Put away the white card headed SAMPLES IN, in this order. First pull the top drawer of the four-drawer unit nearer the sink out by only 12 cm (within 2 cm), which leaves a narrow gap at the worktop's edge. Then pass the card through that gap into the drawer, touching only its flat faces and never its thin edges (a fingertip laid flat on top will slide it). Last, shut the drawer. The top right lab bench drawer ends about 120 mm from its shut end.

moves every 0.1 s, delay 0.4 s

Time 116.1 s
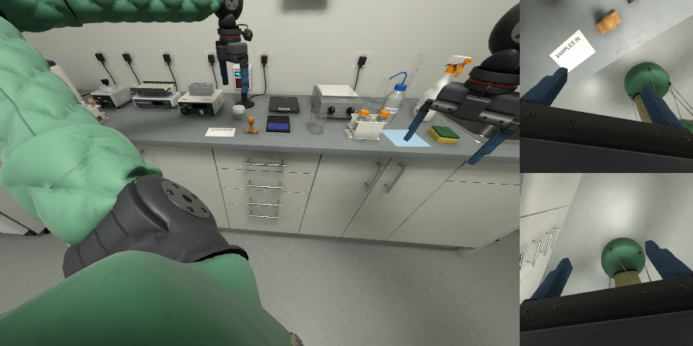C542 R602556333500600500564500423110e666519226 L478545413500600500564500423110e367493351

R500499498 L500498498
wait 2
Re500500504 L499499499e503500507
Le503498507
Re500499504 Le503496507
Re500499504 Le503496507
Re500497504 Le503494508
Re501497504 Le503493508
Re501496504 L500499498e503492508
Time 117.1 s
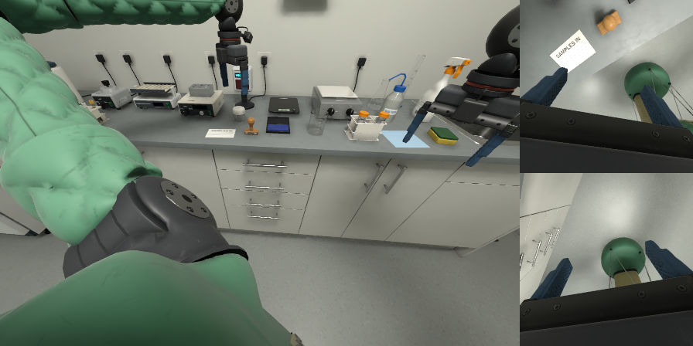C542 R602557333500600500564500423110e666520226 L478547413500600500564500423110e367494351

R500500498e501496504 Le503492509
Re501494504 Le503490509
Re501494505 Le503489509
R499499499e501493505 Le503488509
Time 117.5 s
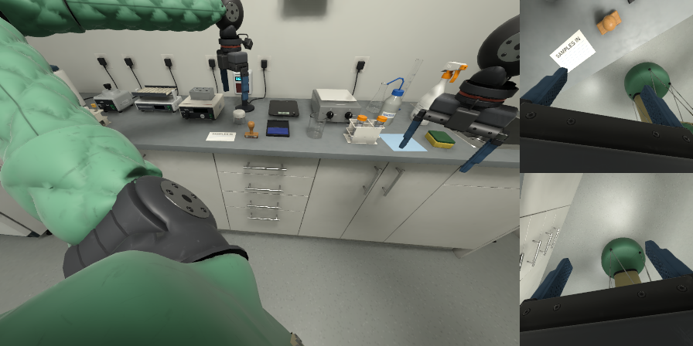C542 R602562333500600500564500423110e667523225 L478552413500600500564500423110e367495351

Re501493505 L500499498e503488510
Re501493504 Le504487510
Re501493504 Le504487510
Re501493504 Le504488510
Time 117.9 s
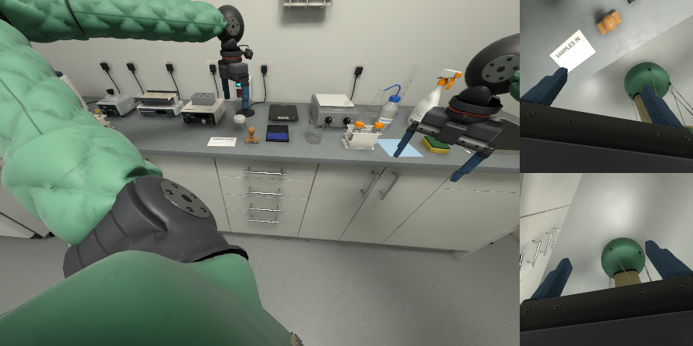C542 R602569332500600500564500423110e668527225 L478559413500600500564500423110e366496352

Re501493504 Le503488510
Re500493504 Le504488511
Re500492504 Le504488511
Re500493504 Le504489511
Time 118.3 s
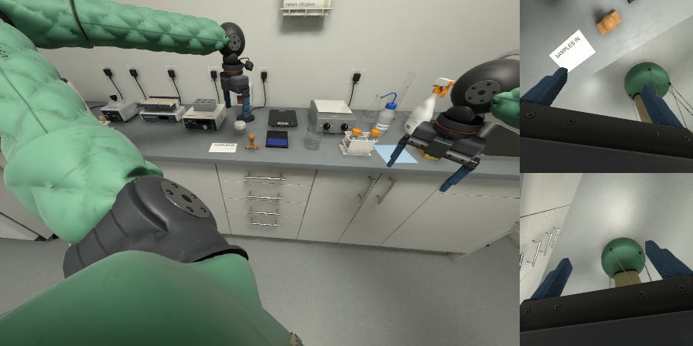C542 R602578333500600500564500423110e668532225 L478568413500600500564500423110e366498353

Re500493504 Le504489511
Re500493504 Le504489511
Re500493504 Le504490511
Re500493504 Le504490511
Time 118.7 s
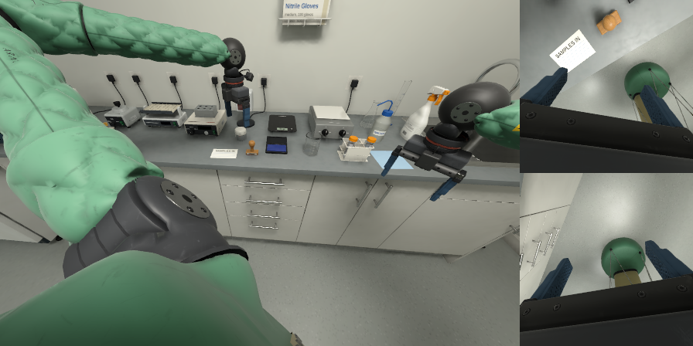C542 R602587332500600500564500423110e669536226 L478577413500600500564500423110e367500355

Re500494504 Le504491512
Re499493505 L499498498e505490512
Re499492505 Le505490512
Re499493504 Le505492512
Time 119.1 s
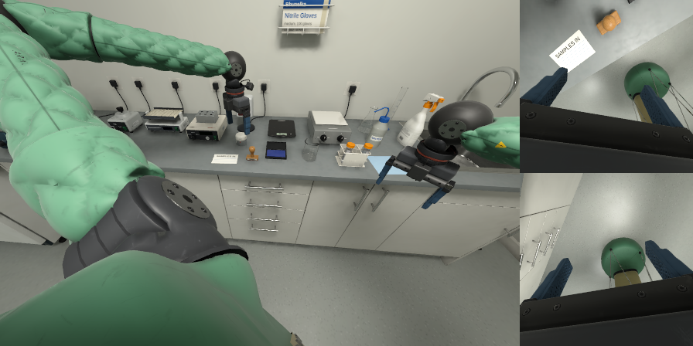C542 R602595332500600500564500423110e669540226 L478585412500600500564500423110e367501356

Re499493504 Le505493512
R500498498e499494504 Le505494512
Re499494505 Le505494512
Re499494505 Le505494512
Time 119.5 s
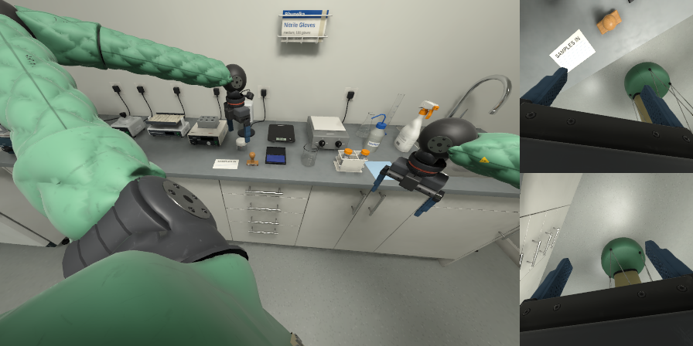C542 R602604332500600500564500423110e670545226 L478594412500600500564500423110e368503358

Re498494505 Le505495512
Re498493505 Le505495512
Re498494505 L500497498e504497512
Re498496505 Le504499511
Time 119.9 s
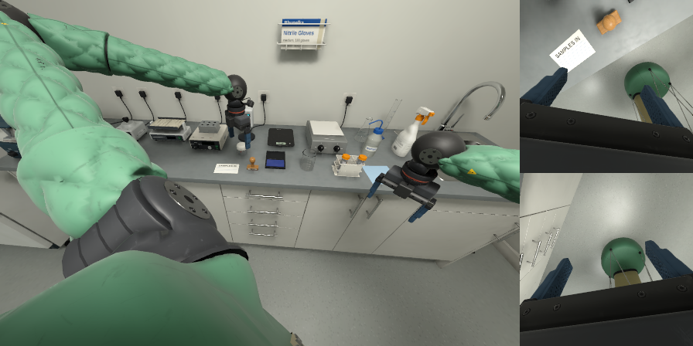C542 R602611332500600500564500423110e670549226 L478601412500600500564500423110e369505361

Re498498504 Le504501509
Re498499504 Le504503508
R500497499e498499504 Le503504508
hold
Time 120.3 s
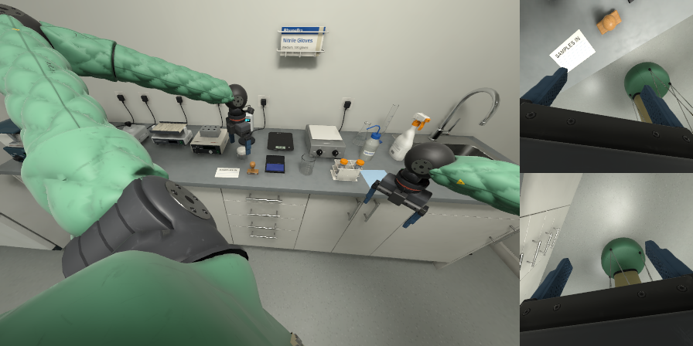C542 R602619332500600499564500423110e670553226 L478609412500600500564500423110e370507363

hold
hold
hold
hold
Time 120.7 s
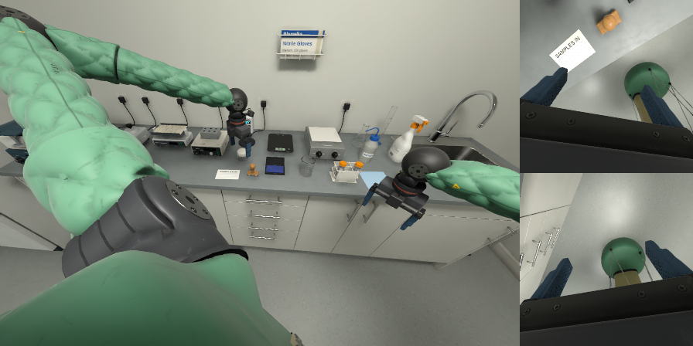C542 R602622332500600500564500423110e670554226 L478611412500600500564500423110e370508364

R489507505504500504460 L496503502503503501460
R477517513508501507460 L492509505506507502460
R468525519511501510460 L491513505508509502460
R464527523514501512477 L491513506508508502460
R462529523515502513500 L491513506508508503460
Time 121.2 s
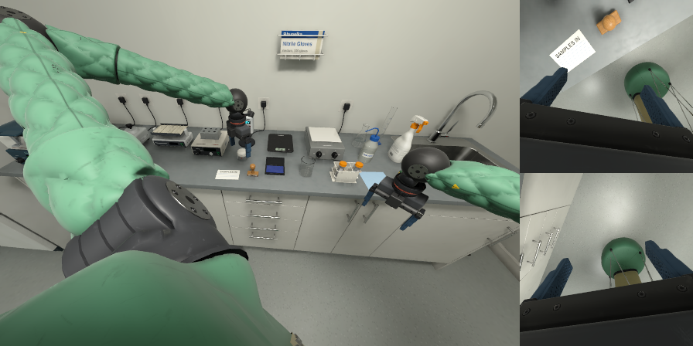C542 R602622332500600500564500423110e670554226 L478611412500600500564500423110e370508364

R462529523514502513500 L491512506508509503460
R461529523515501513500 L490512506508509502471
R461529524515501513500 L491512506508508502500
R463528523515501513500 L492512505508508502500
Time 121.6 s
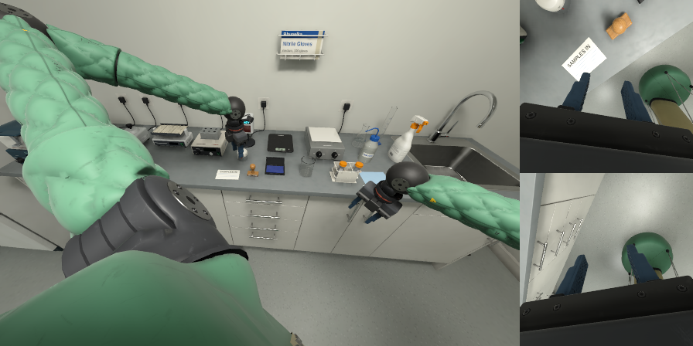C542 R587633341484597517561523424060e668568228 L474618416498599511554511417037e371506364

R462529523515501513500e480550504 L491513505508509503500
R462528523515502513500 L491512506508509503500
R462527523515502513500 L491513506508508502500
R462528523515501513500 L492513506508508502500
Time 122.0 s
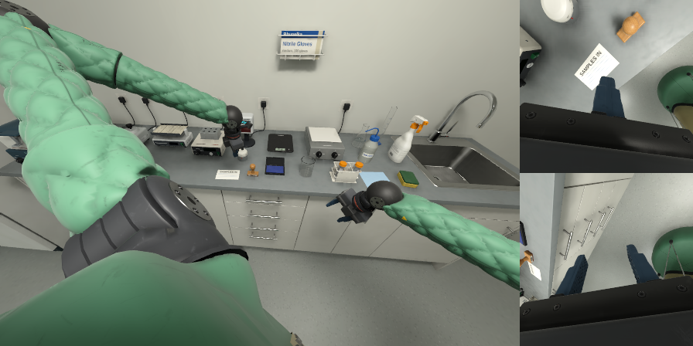C542 R571646352467587537553549431060e663588229 L470624419496597523542522412000e371505364

R462527523515501513500 L492512506508508502500
R463526522514502513500 L492511506508508502500
R463527522514502513500 L492512506508509503500
R463527522515502513500 L491512506508509503500
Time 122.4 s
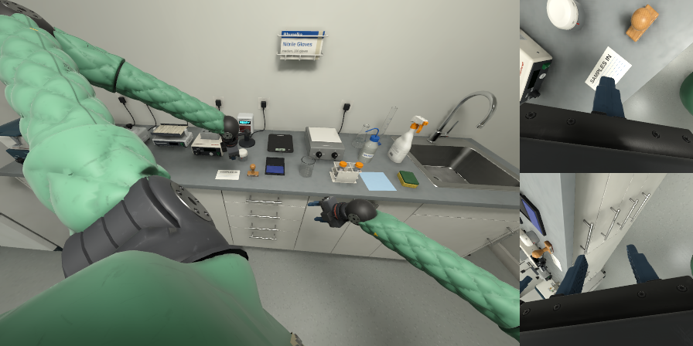C542 R557657361455572552542569440060e655609229 L467630422496594533531533411000e372505364

R463527522515502513500 L492512506508508502500
R463526521515501513500 L492512505508508502500
R464525522514501513500 L492512505508508503500
R467522525512502511500e484471563 L492512506508508503500
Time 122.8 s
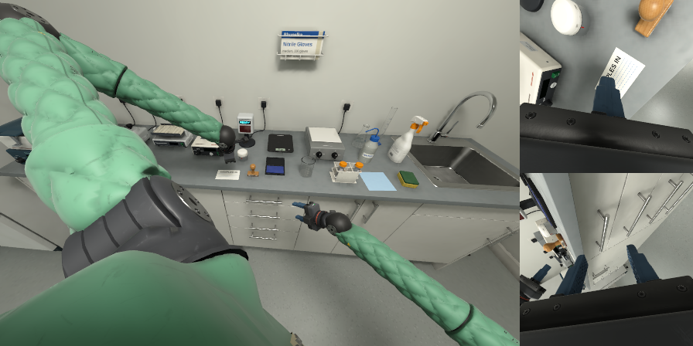C542 R539671373443547567524588458060e641630230 L463637425498589545517545412000e373506365

R469518527510502509500e471486554 L492512506508509502500
R469512525506501505500e466497543 L493511505508509502500
R475506523e470497535 L493509504507507502500
R486502513e481498521 L496505501504504501500
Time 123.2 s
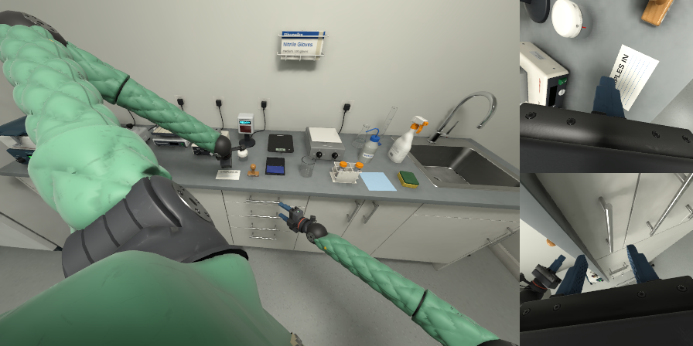C542 R524682384437521575505597477060e631634242 L460643429501583556505556417000e373509367

R495499503500500500500e491498511 L498500499502502501500
hold
hold
hold
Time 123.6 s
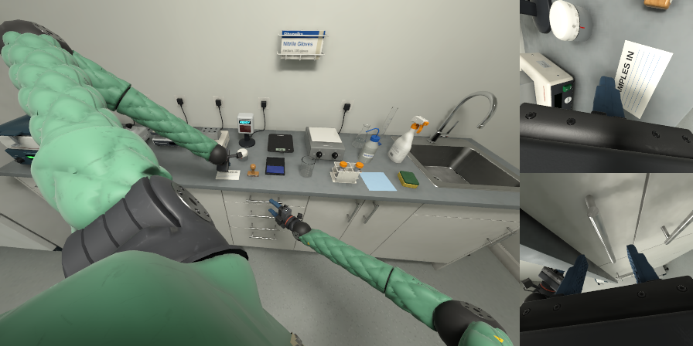C542 R513688394437511577499599485060e620631259 L457648431506577563494564423000e373513367

R499499499
R499498498 L499498499
L499497498
R499498498
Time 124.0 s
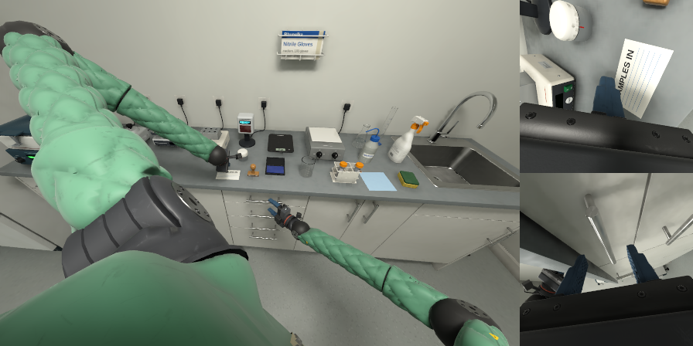C542 R512688395437511577498599485060e618632260 L457648431506577564493564424000e372513367

R499498498
hold
hold
R496499504
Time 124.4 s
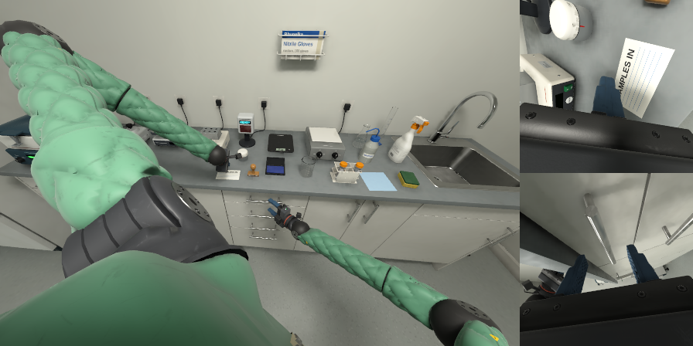C542 R512688394437511577499599485060e618632259 L457648431506577564493564424000e373513367

R489501514
R485502520500500500476
R484501519
R490500512500500500460
R496499504500500500460
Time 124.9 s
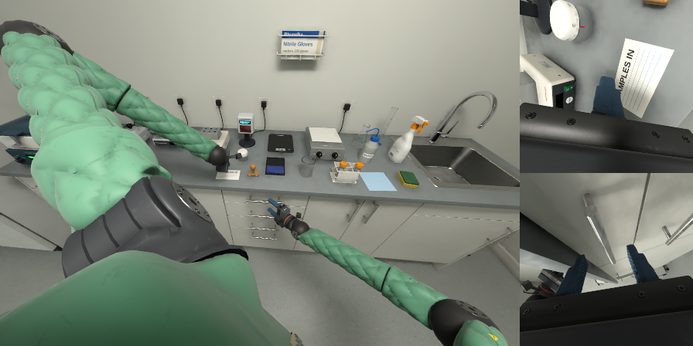C542 R512688395437511577498599485060e617632260 L457648431506577564493564424000e372513367

R500498499500500500468
hold
hold
hold
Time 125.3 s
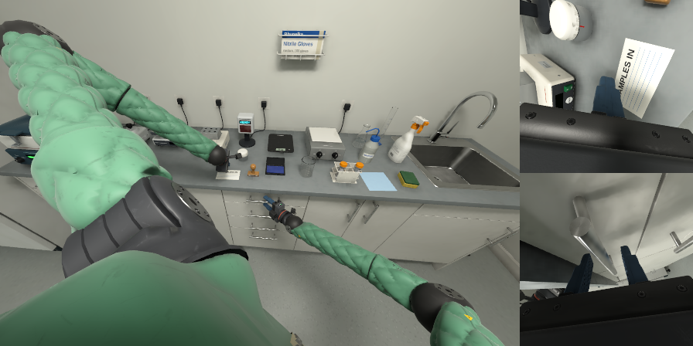C542 R506689402437511577498599485043e610630268 L457648431506577564493564424000e373513367

R499497490 L500501499
R498497477 L500507499
R497497463 L500511499
R496497453 L500513499
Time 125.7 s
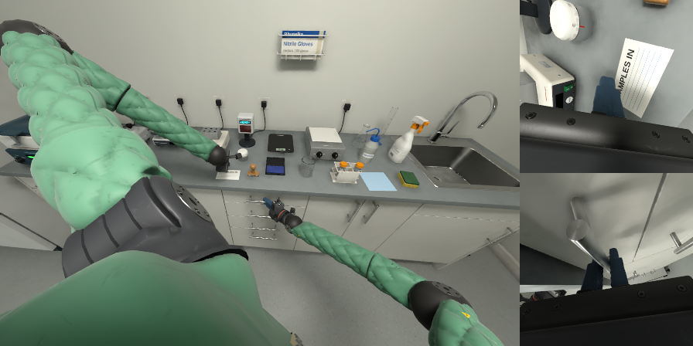C542 R506690403437511577499599484012e610630269 L457648431506577564493564424000e373513367

R496497451 L500514498
R496497454 L499513499
R496497460 L499511501
R497497469 L500509501
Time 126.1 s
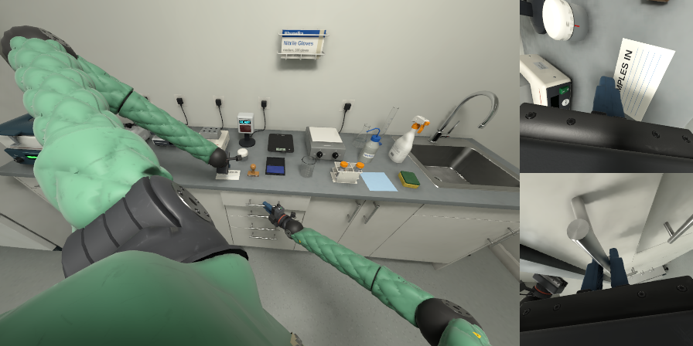C543 R505690393437512577499599484012e613636260 L457652430506577564493564424000e373515367

R498497481 L500505500
R499497491
L500499499
hold
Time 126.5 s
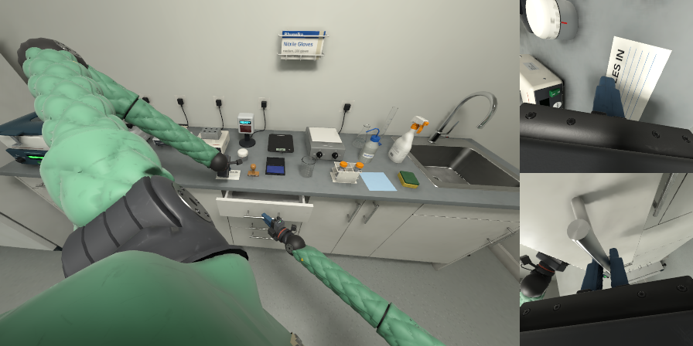C542 R504690376437512577499599484012e614652239 L457658432506577564493564424000e374520371

hold
L500499498
L500501498
L500503499
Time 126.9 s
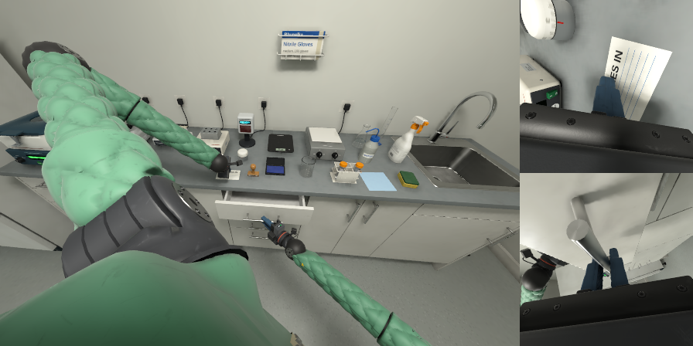C542 R503690373437512577499599484012e613655233 L457659432506577564493564424000e374522372

L499504499
L499504498
R500498499500500500500 L500498498
hold
hold
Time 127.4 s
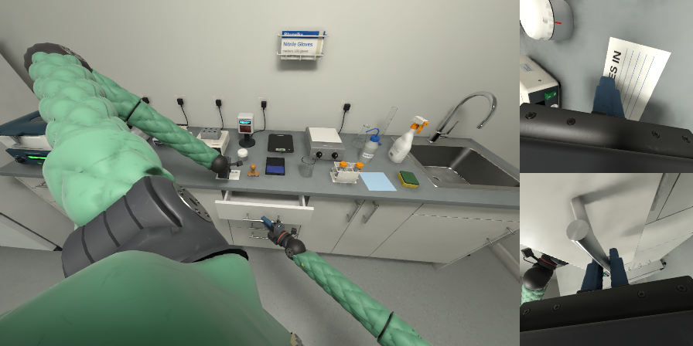C542 R503690373437512577499599484012e613655233 L457660432506577564493564424000e374523372

hold
L499498499
hold
hold
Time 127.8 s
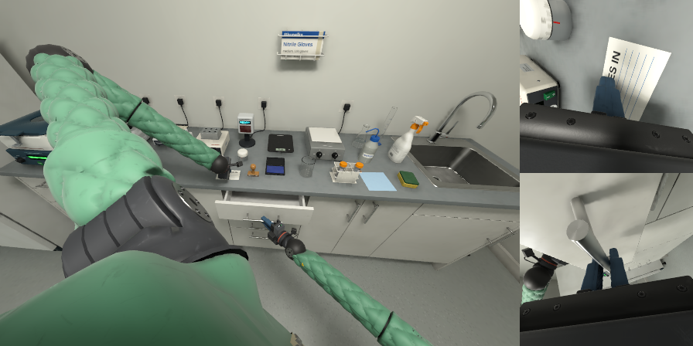C542 R503690373437512577499599484012e613655234 L457661432506576564493564424000e374524373

L500499498
L500501498
L501501488
L503501474
L506501464
L509501461
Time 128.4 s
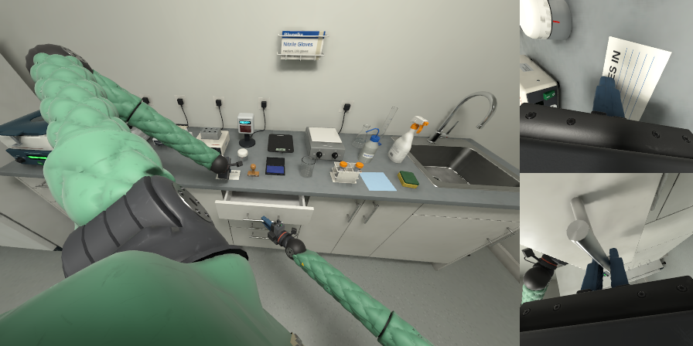C542 R503690373437512577499599483012e614654234 L457661432506577564493564424000e374523373

L517501465
L527501471
L534501479
L537501485
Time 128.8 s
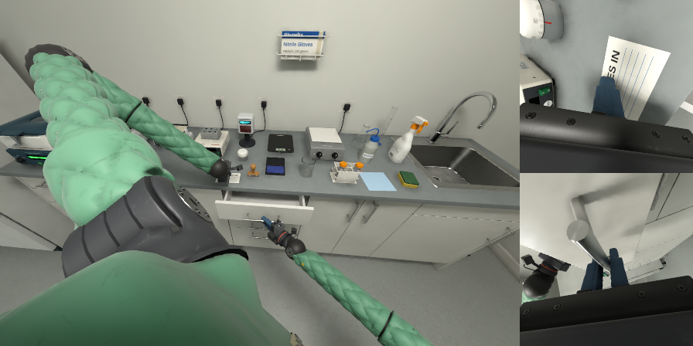C542 R503690373437512577499599483012e614654234 L458661424506576565493565424000e374523373

L534502488
L528501490
L518501494
R499498498
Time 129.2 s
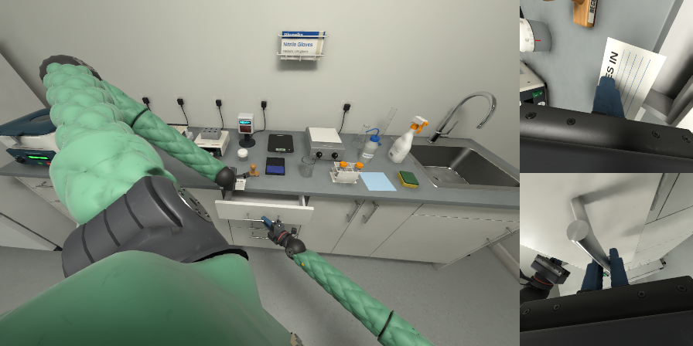C542 R503690374437512577499599483012e614654234 L469661413506576565493565424000e375531376

hold
L501501498
L501501498500500499500
L501493498504500499500
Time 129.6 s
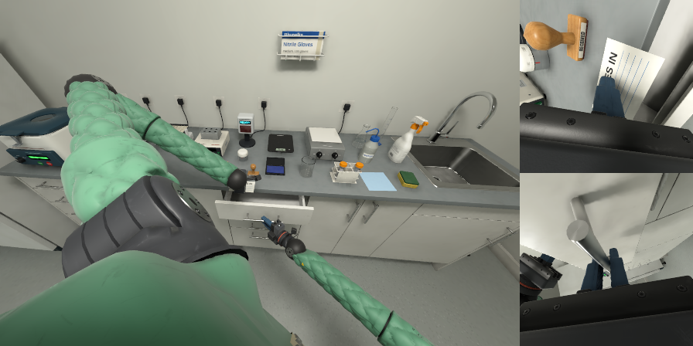C542 R503690373437512577499599483012e613654234 L480661409505576564493565424000e378541379

L500482498511500499500
L499479494516500498500
R500498498 L498484488517500498526
L497490483518500498500
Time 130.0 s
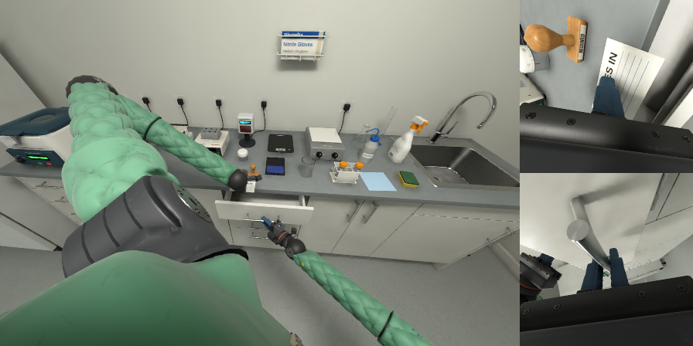C542 R503690373437512577499599484012e613654234 L480661409506576565493565425000e378542380

L496495481518500499500
L497497480518500499500
L497497479518500498500
L496497479518500498500
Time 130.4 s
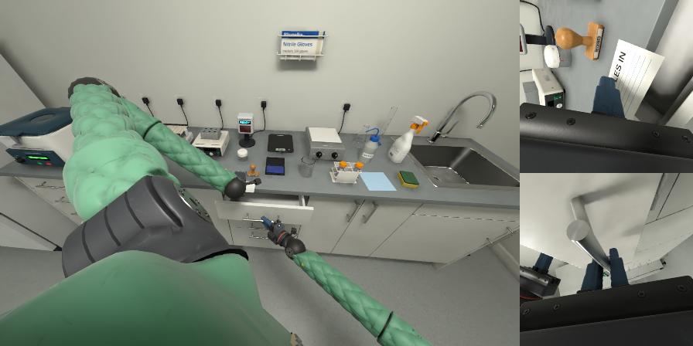C542 R503690373437512577499599484012e613655234 L480654406507559580495580441006e378543380

L496498479518500499500
L497506481518500499500
R500498499 L498515483518500498500
L498518492514500499500
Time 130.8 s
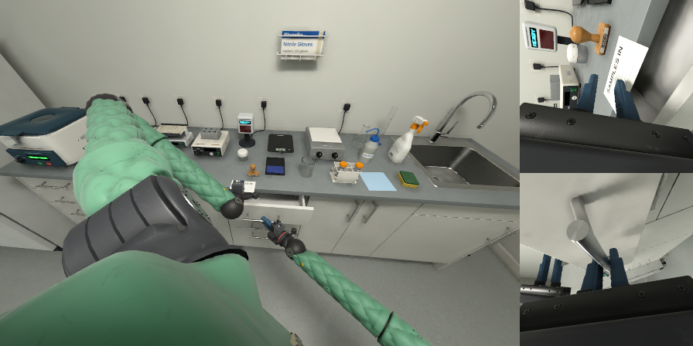C542 R503690373437512577499599483012e613655234 L478653397509536593497593464026e380555382

L500517501510500499500
L501510510505500500500
L501503516
L502499518
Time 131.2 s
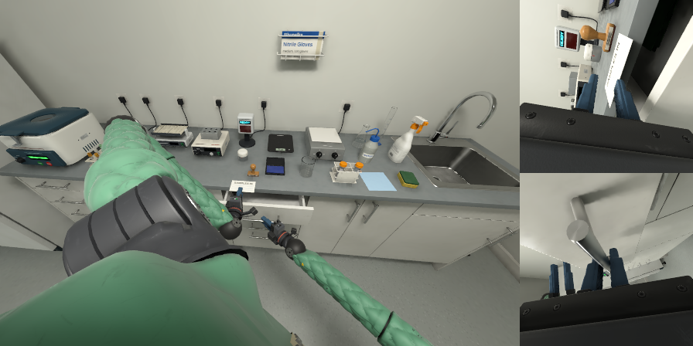C542 R503690373437512577499599483012e613655234 L477657390509512599499599488026e384572383

L502498516
L501497511
hold
hold
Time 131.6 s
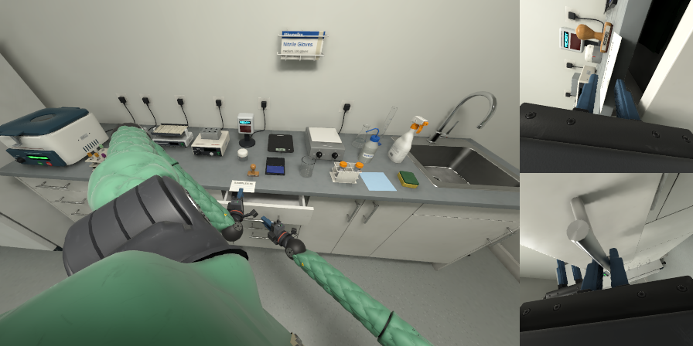C542 R503690373437512577499599483012e613654234 L477661396509505599499600495026e385579382

hold
hold
hold
hold
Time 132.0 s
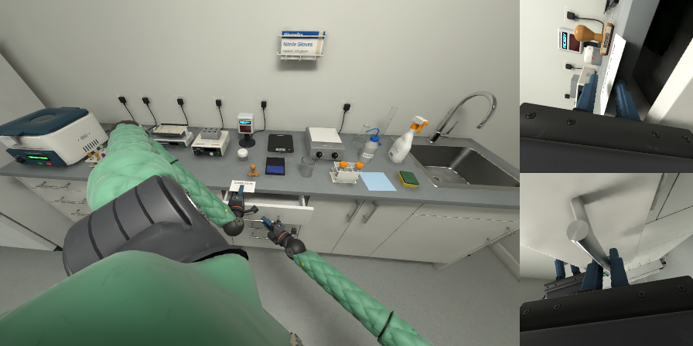C542 R503690373437512577499599483012e613654234 L478661400509505599499600495026e385576383

L500499498
hold
L500498498
hold
L500498498501500500474
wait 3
L500498499
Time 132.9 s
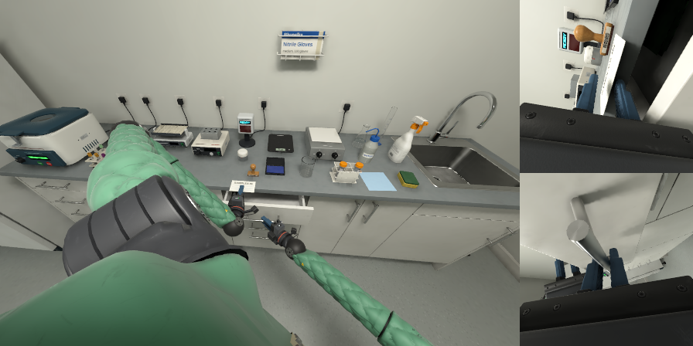C542 R503690373437512577499599483012e613654234 L478661400509506599499600494026e385577383

L500491500494500500500
L500482501487500501500
L500479501483500502500
L500482501481500502500
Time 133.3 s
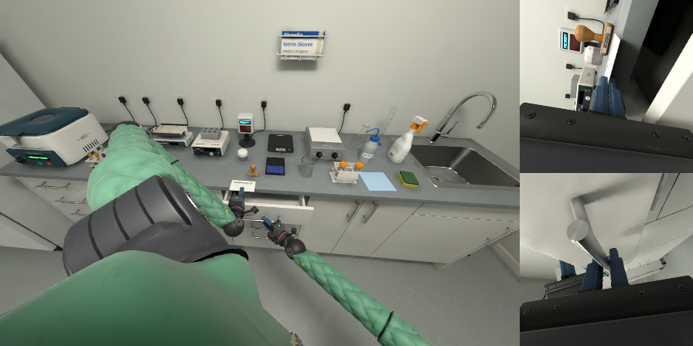C542 R503690373437512577499599483012e613654234 L478661400509505599499600495000e385577383

L500486501481500501500
L500489501481500501500
L500491501481500502500
L500491501481500502500
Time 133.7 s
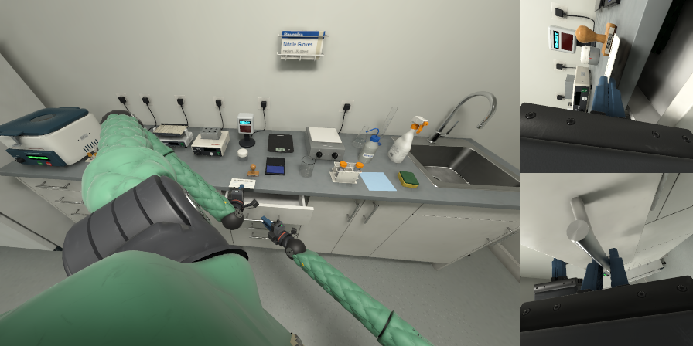C542 R503690373437512577499599484012e613654234 L478656400509521597498598479000e383565383

L500491500481500502500
L500491499481500501500e491469489
L500492497481500501500
L499493496481500502500
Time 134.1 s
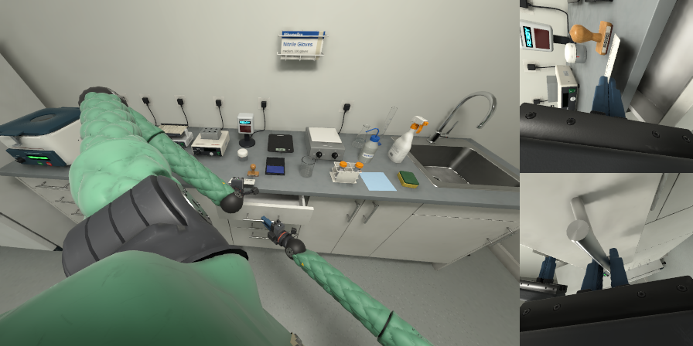C542 R503690373437512577499599484012e613654234 L478652401508547588496588453000e379547381

L499493493481500502500
L499492490481500501500
L499492484481500501500
L498493478481500502500
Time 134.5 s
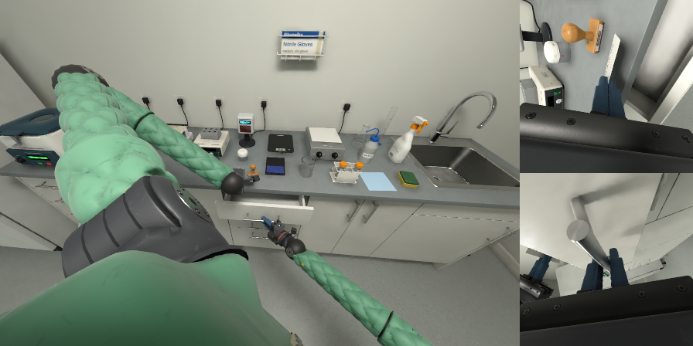C542 R503690373437512577499599484012e613654234 L478649402507570571494571430000e376533376

L498494473481500502500
L498495472481500502500
L498496480487500501500
L499497490494500500500
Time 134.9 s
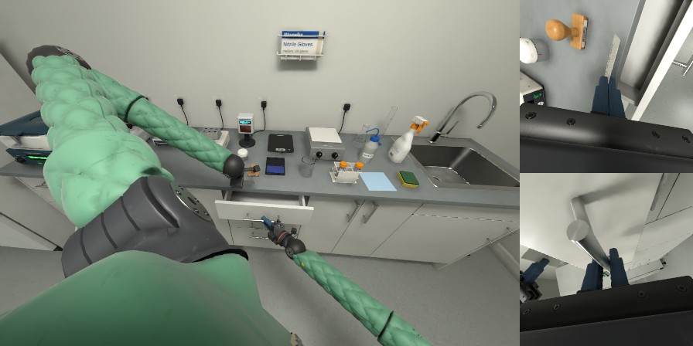C542 R503690373437512577499599484012e613654234 L478646398505587549492549413000e374523372

hold
hold
L500515502503500500500
L500532506506500500500
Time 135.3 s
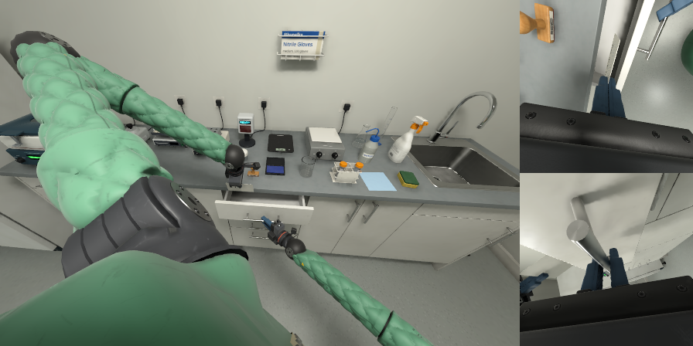C542 R503690373437512577499599484012e613654234 L477644388502597526491526404000e373517370

L501544509509500500500
L500547511510500499500
L501544511509500499500
L501538512509500499500
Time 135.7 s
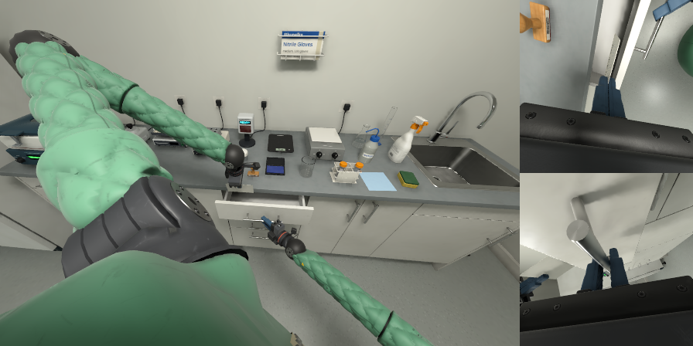C542 R503690374437512577499599484012e613654234 L477646388503597525491526404000e374519371

L502532514509500499500
L501530514508500500500
L501526513507500500500
L501520510505500499500
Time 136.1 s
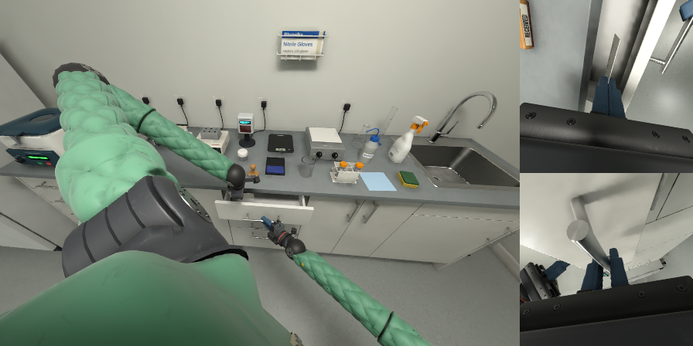C542 R503690373437512577499599483012e613655234 L477666393503593537492537408000e377536378

L500510505503500499500
hold
hold
hold
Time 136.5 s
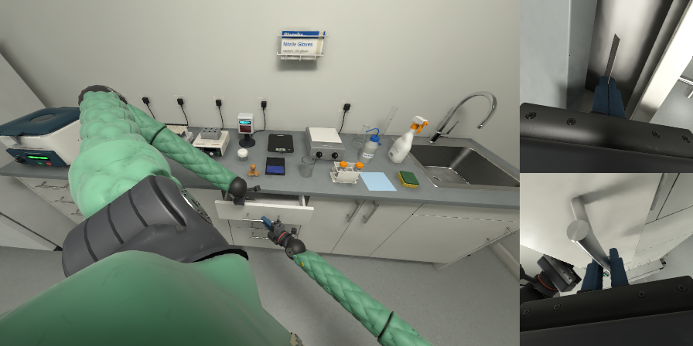C542 R503690373437512577499599483012e613655234 L478680399504588547492548412000e380550382

L500499499500500500513
hold
hold
hold
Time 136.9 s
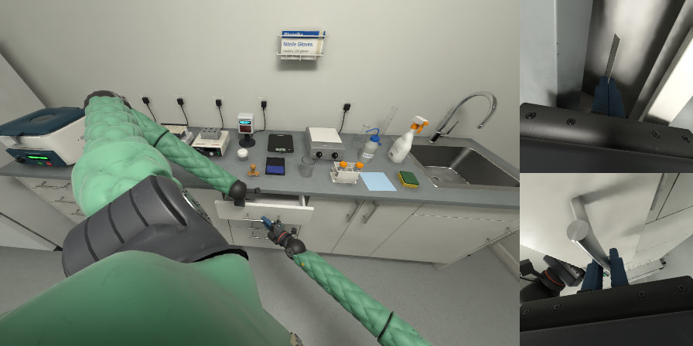C542 R503690373437512577499599483012e613655234 L478683401505587550492550414000e381552382

L499496497
L499486492
L499475486
L498465480
